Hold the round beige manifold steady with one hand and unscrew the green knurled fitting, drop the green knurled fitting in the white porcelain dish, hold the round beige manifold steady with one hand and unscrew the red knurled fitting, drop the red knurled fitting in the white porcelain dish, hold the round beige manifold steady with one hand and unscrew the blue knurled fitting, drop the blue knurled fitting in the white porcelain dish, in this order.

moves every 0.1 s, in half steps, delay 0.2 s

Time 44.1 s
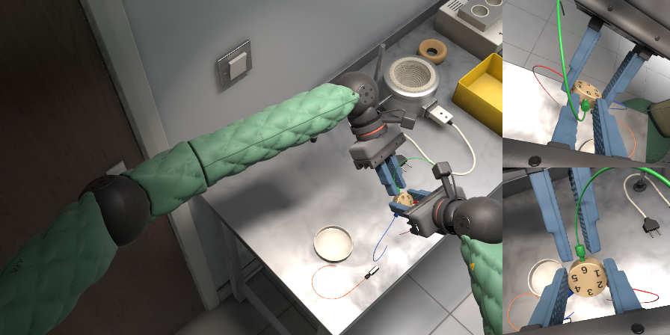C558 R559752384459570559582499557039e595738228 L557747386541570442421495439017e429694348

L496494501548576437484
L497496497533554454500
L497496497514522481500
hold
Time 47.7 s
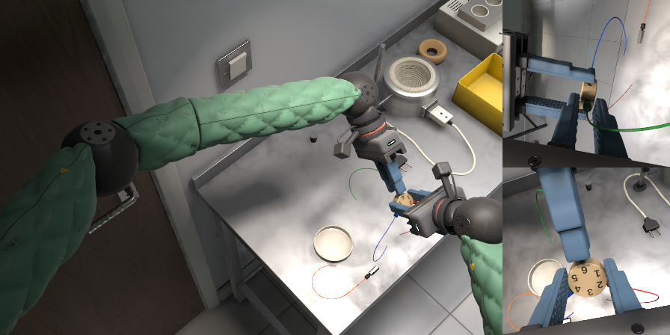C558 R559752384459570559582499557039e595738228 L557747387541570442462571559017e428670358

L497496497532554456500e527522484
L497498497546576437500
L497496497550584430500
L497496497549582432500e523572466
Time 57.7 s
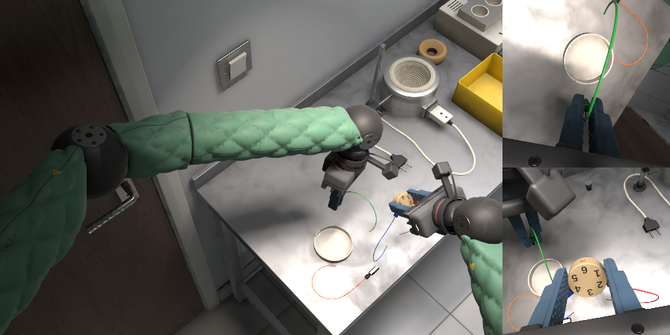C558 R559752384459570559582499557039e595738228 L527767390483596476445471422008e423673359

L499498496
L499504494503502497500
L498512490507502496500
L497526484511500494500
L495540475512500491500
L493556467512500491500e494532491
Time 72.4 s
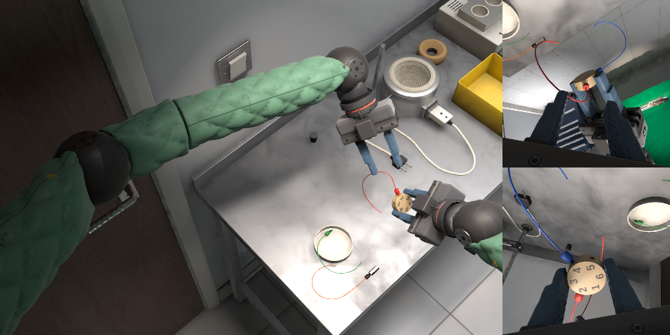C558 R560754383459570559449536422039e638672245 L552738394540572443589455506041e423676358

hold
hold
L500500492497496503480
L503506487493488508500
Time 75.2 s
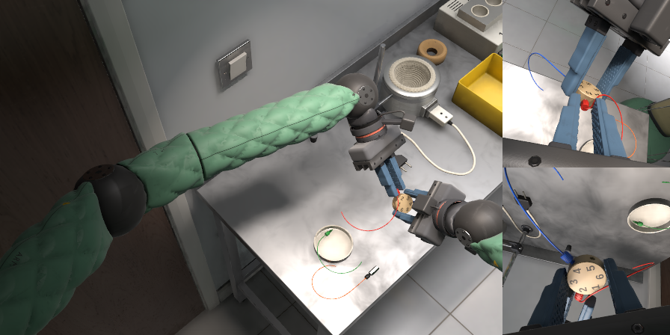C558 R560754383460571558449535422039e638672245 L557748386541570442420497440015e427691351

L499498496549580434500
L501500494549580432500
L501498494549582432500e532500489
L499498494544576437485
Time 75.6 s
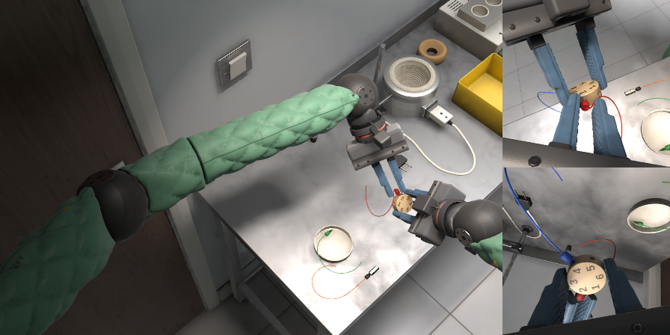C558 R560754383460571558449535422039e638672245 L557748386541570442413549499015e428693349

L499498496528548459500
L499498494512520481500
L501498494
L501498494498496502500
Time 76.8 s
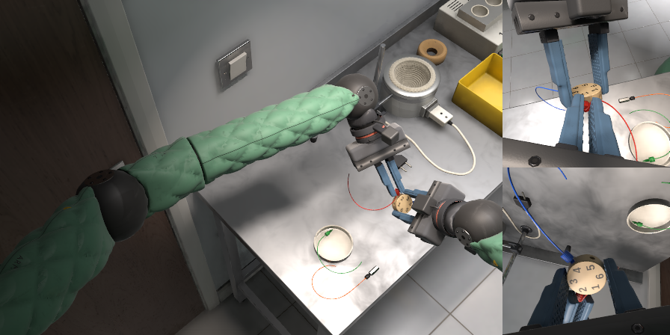C558 R560754383460571558449535421039e638672246 L557748386541570441412512453008e427691350

L497500497455422565500e531480500
L497500495453420565500
L497500495453418567500
L497500495453420567500e532486497
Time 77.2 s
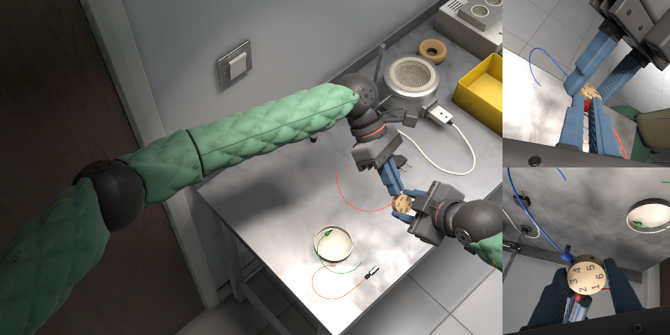C558 R560754383459571558449535421039e638672246 L557748386541570442459457420008e427687352

L497500495451422566500
L497500495451420566500
L496500493451420568500e532484495
L496498493453420567500e533480499
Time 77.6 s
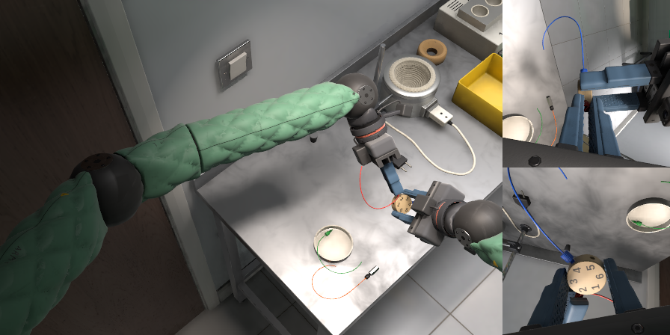C558 R560754383459571558449535421039e638672245 L557748386541570442531429437008e427685354

L498498492451418570500e534480497
R498494500 L498498492451418568500e534486495
L498498492449416568500e536486496
L498498492449416568500e536488494
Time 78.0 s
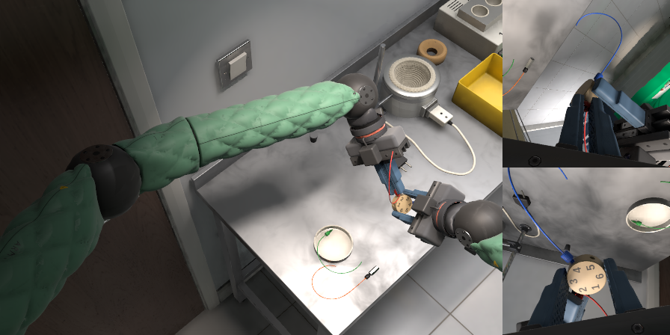C558 R560754383459570558449535421039e638671245 L557748387541571442585447495008e427680355

L498498492449416568500e536488494
L498498492449416568500e536486494
L498498492449416568500e538486496
L501498494449416568500
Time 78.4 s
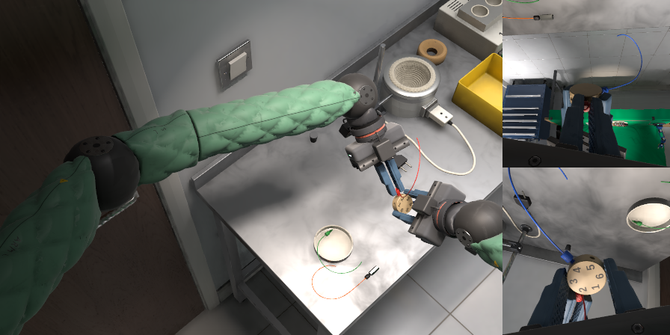C558 R560754383459570558449535422039e638671245 L557748386541570442582500558008e427676357

L501496494451418568500
L501496494450416570500
L501498494450416570500e541486491
L499498494453420565514
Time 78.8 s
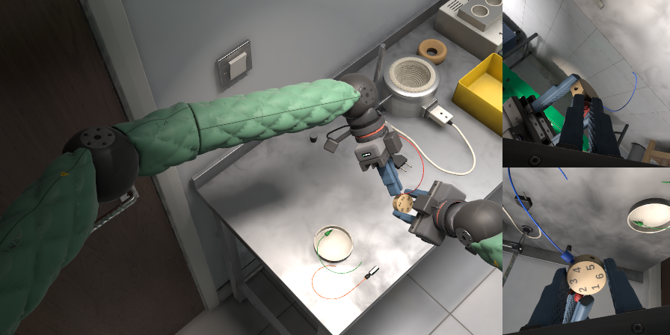C558 R560754383460571558449535422039e638671245 L557748386541570442523554581008e427672358

L499498494470448541509
L499498494489480515500
hold
hold
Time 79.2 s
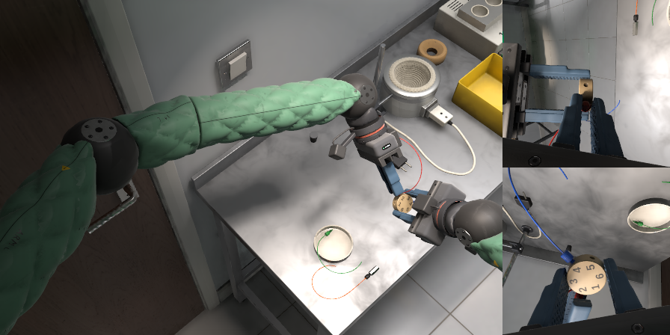C558 R560753383459570559449536422039e638672245 L557748386541570442475570566017e428669359

hold
hold
L499496496521534473500
L499496496540568447500e527552472
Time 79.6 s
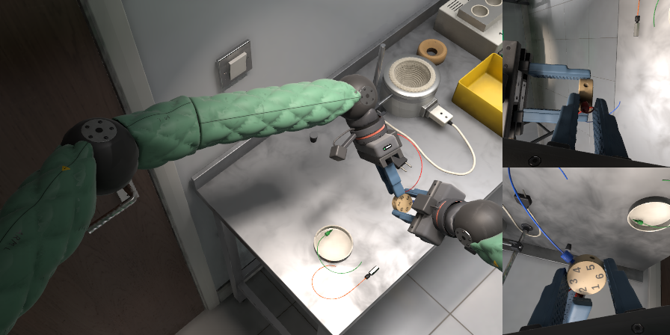C558 R560753383459570559449536422039e638672245 L557748386541570442475570567017e428669359

L499496496547580435500e524590460
L497498497547580433500e526602451
L495500497545578435500
L497498495545578435500
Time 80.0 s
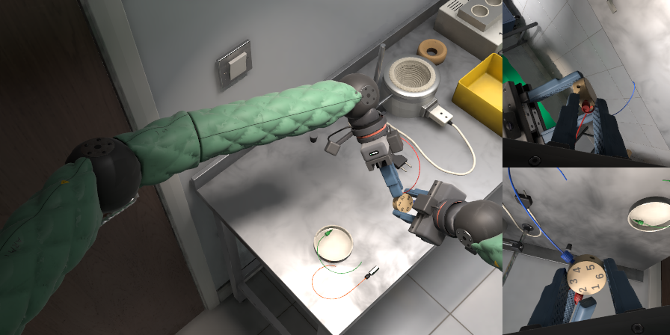C558 R560753383459570559449536422039e638671245 L557748386541570442541543581017e427683354

L497496497547580435500
L497498497547580435500
L498496498547580435500
L497496497547580433500
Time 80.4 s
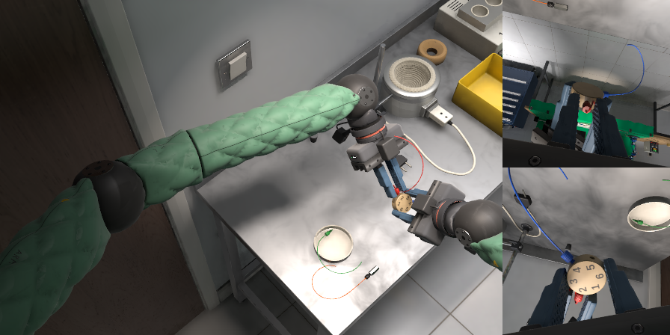C558 R560753383459570559449536422039e638672245 L557748386540570442587490548017e427689351

L497496497547580433500e532504489
L497498497547578435500
L498494498549580434500
L497496497547580435500
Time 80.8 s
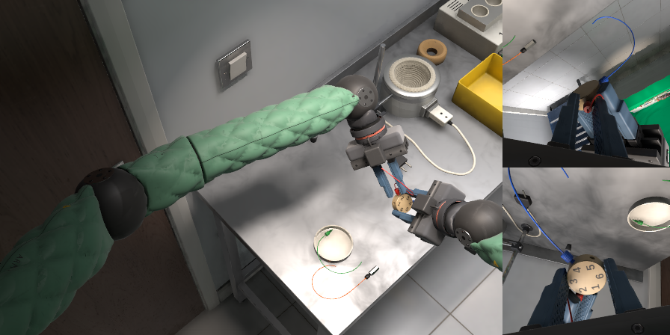C558 R560753383459570559449536422039e638672245 L557748386541570442579441485017e427691350

L497496497547580435500e535496491
L497496497547578435500
L498496498547580435500
L497496497547580435500
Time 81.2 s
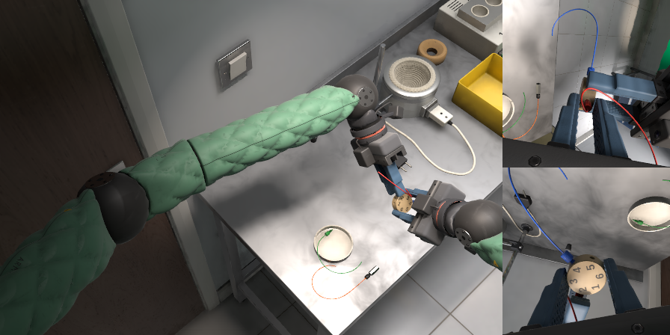C558 R560753383459570559449536422039e638672245 L557748386541570442522430432017e428693349

L497496497547580435500
L497496497547578435500e531496491
L497496497547578435500
L498496498549580434500
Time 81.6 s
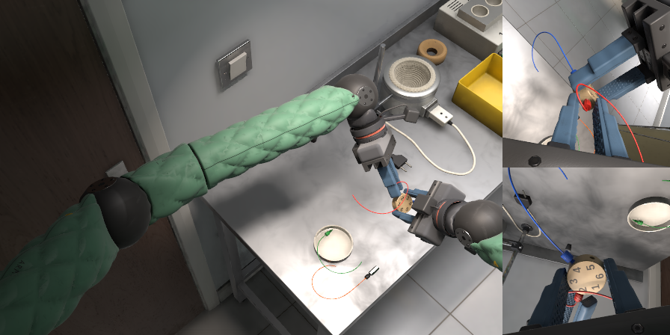C558 R560753383459570559449536422039e638672245 L557748386541570441451462421017e429695348

L497498497547580435500
L497496497547580435500e531492493
L497496497547580435500
L498496498547578435483
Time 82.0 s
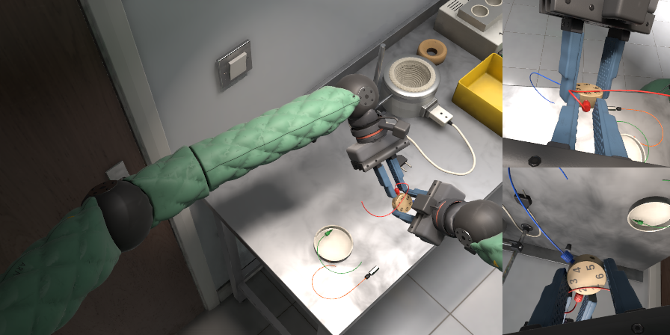C558 R560753383459570559449536422039e638672245 L557748386540570441410518460017e429696347

L498496498533556452500
L496496499516526478500
hold
L497496497500498500500
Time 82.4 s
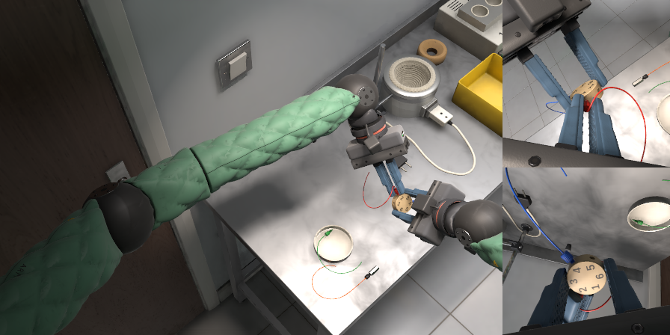C558 R560753383459570559449536422039e638672245 L557748386540570441415553505008e430697347

L497496497486476519500
L497496497468446544500e527484500
L497496497458426560500
L496496499455420565500
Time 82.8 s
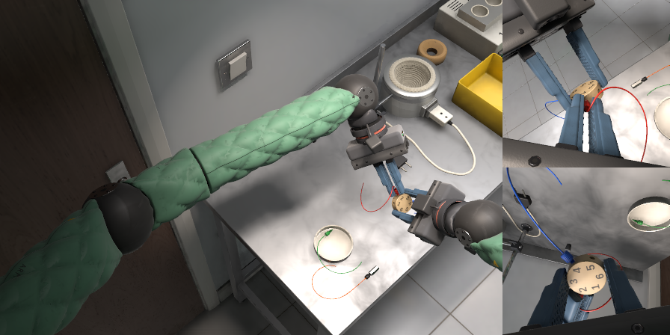C558 R560753383459570559449536422039e638672245 L557748386541570441409539484008e429696347

L495496497453422565500
L497496497453420565500e529482500
L497496497455422565500
L498494498453420565500
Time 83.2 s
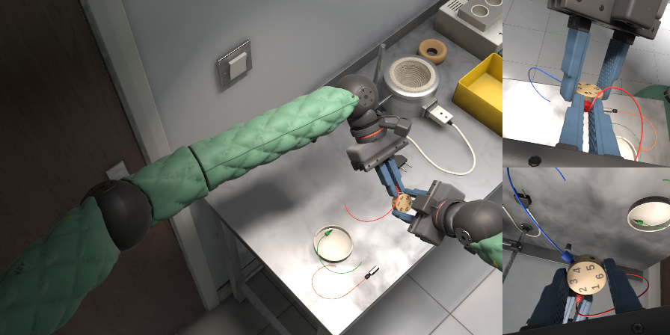C558 R560754383459570558449536422039e638672245 L557749386541570442429484431008e428695348

L497496497453420565500
L497496497453422565500e531482500
L498496498453422565500
L498496498453420565500
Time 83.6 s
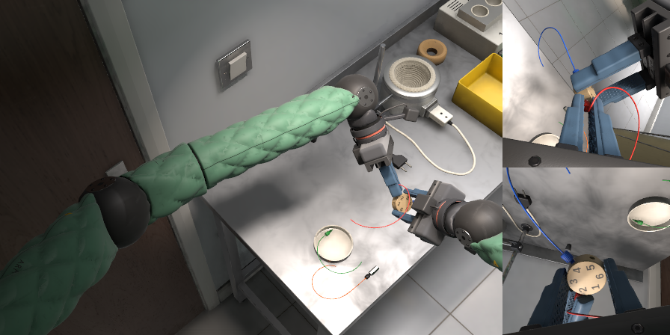C558 R560753383459570559449536422039e638672245 L557748386541570442493439421008e428694349

L495496497455422565500
L495496497453420565500e529482500
L497496497453420565500
L498494498453420565500
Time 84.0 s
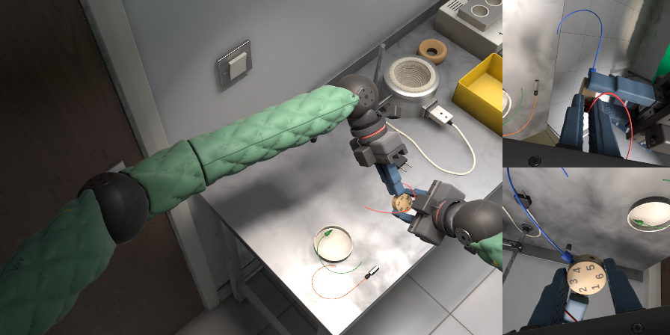C558 R560754383459570558449535422039e638672245 L557748386541570442561431460008e428692350

L497496497453422565500e529476502
L497496497453420565500
L496496499453420565500
L496496499453422565500e532482497
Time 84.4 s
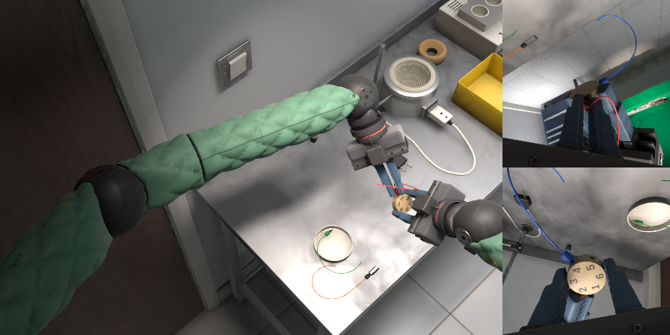C558 R560753383459570558449535422039e638672245 L557748386541570442591468525008e427689352

L495496497453420565500
L497494497455422565500
L497496497453422565500
L498496498453420565500e534482497
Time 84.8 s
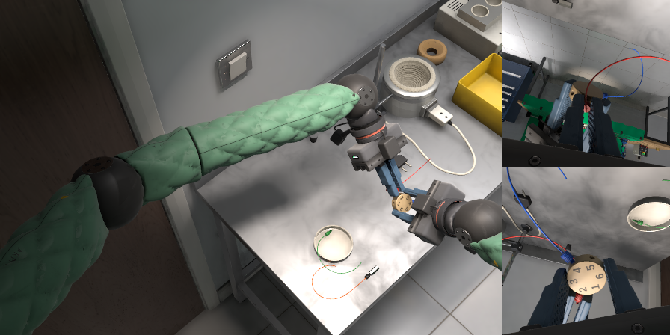C558 R560753383459570558449536422039e638672245 L557748386541570442564523573008e427686353

L497496497453420567500e532460505
L497496497451418568500e536430517
L495496497459432556514
L496494499480464531509e535472499
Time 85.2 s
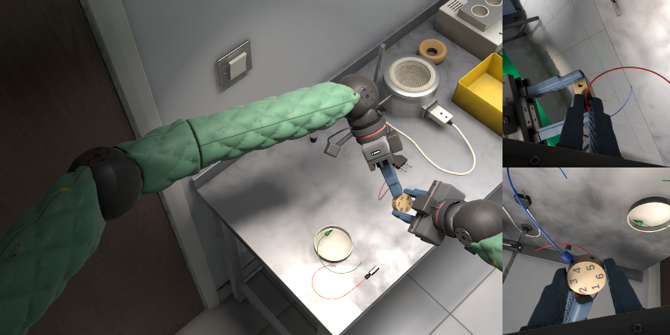C558 R560754383459570558449535422039e638672245 L557749386541570441496566575008e427678356

L495496497494488511500
hold
L497498497510516488500
L497496497529548461500
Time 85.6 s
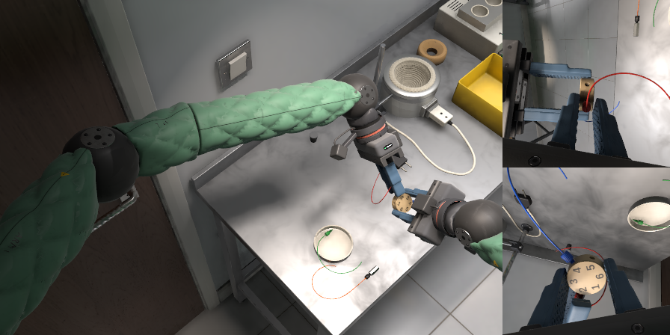C558 R560753383459570559449536422039e638672245 L557748386541570442474570566017e427673358

L499496496542572440500e529548473
L497498497547580435500e529572463
L495498497547580435500
L495498497547578435500
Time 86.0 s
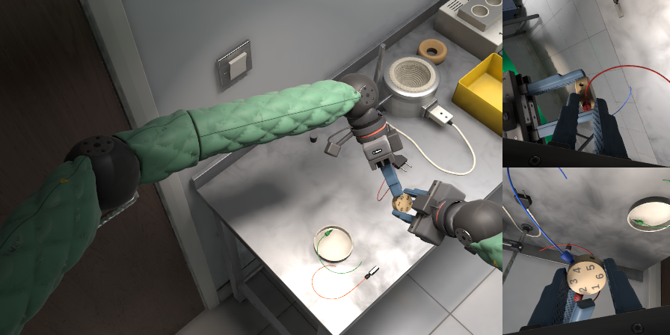C558 R560753383459570559449536422039e638672245 L557748386540570442530550581017e427682355

L498496498547580435500
L497498497547580435500
L499496496547580435500
L497496497547580433500e534506487
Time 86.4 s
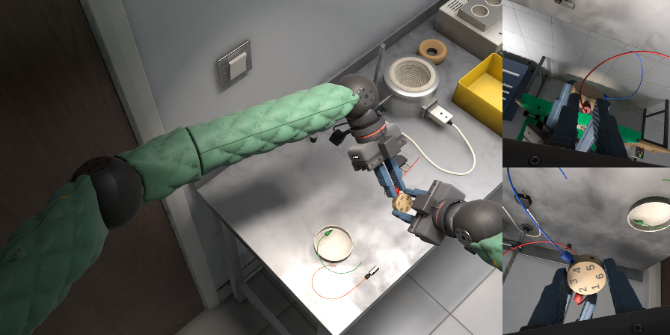C558 R560753383459570559449536422039e638672245 L557748386540570442583498555017e427687352

L497494497547580433500
L498494498547578435500
L497498497547580435500
L497496497548578437500e535500491
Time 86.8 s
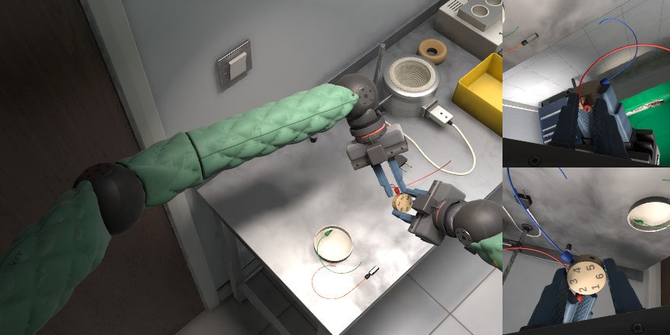C558 R560753383459570559449536422039e638672245 L557748386541570442584446495017e427690351

L497496497547578435500
L498496498547578435500
L497498497547580435500
L499496496547580435500e535496491
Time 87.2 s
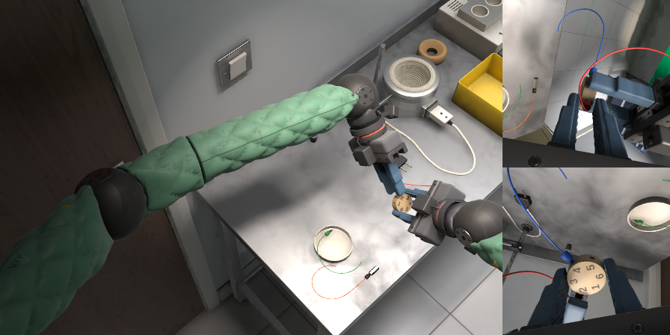C558 R560753383459570559449536422039e638672245 L557748386541570441533429438017e427692350

L497496497548578437500
L498496498547578435500
L498494498547578435500
L497496497547580435500
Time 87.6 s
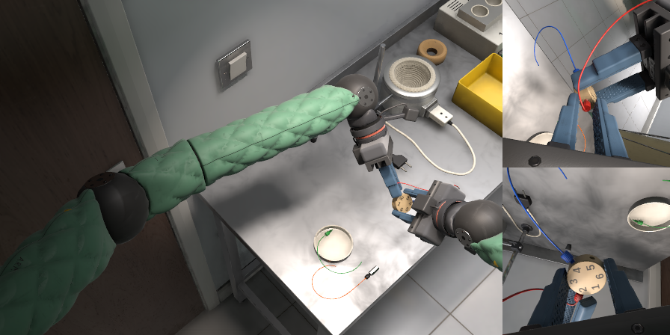C558 R560753383459570559449536422039e638672245 L557748386541570442460456419017e428694349

L497496497547580435500e532494489
L497496497547578435500
L498496498547578435500
L497498497548578437500e531494493
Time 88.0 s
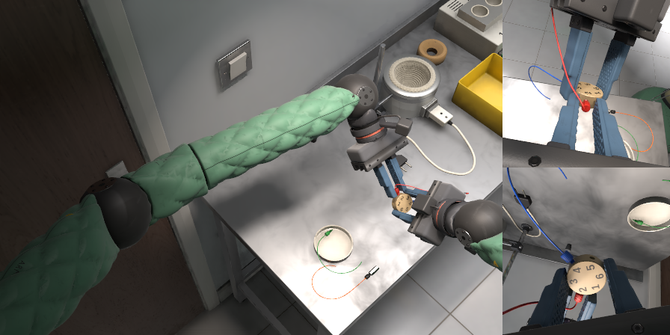C558 R560753383459570559449536422039e638672245 L557748386541570441413511452017e429695348

L497496497545572441483
L496496499527544464500
hold
hold
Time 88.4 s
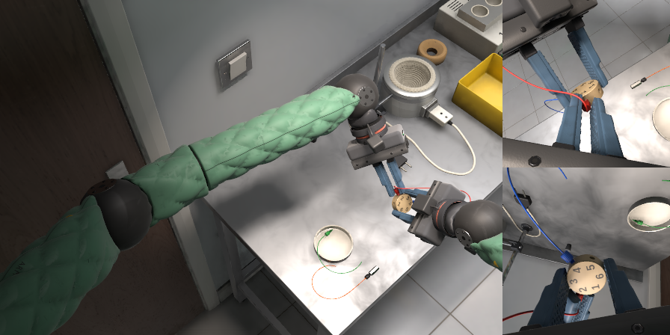C558 R560753383459570559449536422039e638672245 L557748386541570442415552503008e429696348

hold
hold
hold
L497496497481468525500
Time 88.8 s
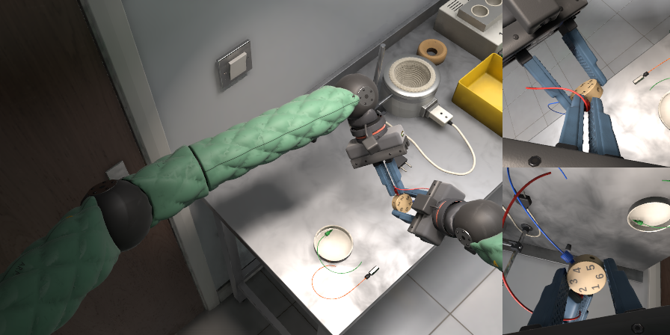C558 R560753383459570558449536422039e638672245 L557748386541570442415553504007e429696347

L497496497462436551500
L497496497453422565500e528480498
L497496497453422565500
L497494497455422565500
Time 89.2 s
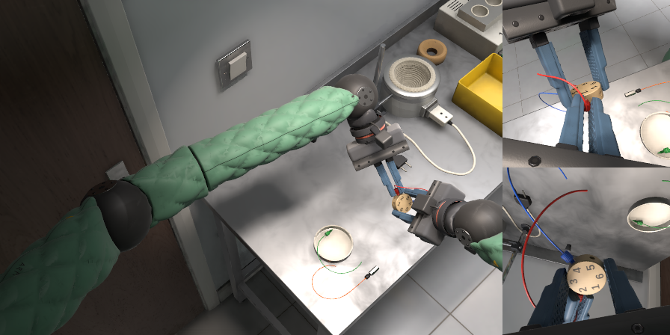C558 R560754383459570558449536422039e638672245 L557748386541570442410522464007e429695348

L497496497453422565500
L497496497452422563500e530484498
L497496497453420565500
L498496498453420565500
